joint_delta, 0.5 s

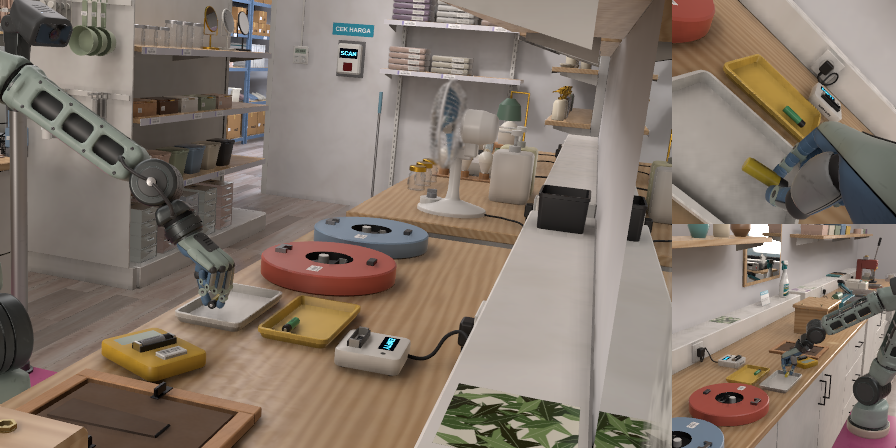R joints 18 -23 41 140 2 23 23, 592 104 894, 0 1 -100, 100 0 0, 2, tips 12 29 104, 15 50 106, 6 37 56, -8 34 50, -18 33 45. Camera 1156 -1060 1321, -29 93 -21, 95 31 8

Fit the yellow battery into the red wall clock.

R605520670349470607598498t502514495i502484494m500501497r500501497l500501498
